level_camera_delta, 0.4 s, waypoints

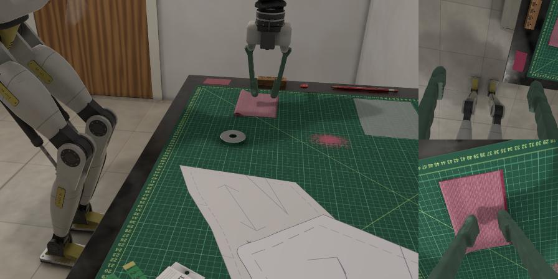R 136 380 925, 0 100 0, 98 0 -18, 30. L 66 171 1205, 0 100 0, -17 0 -99, 124. Camera 423, 0 49 87, 100 0 0

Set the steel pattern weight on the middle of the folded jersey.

R468472437500499500521 L500500500
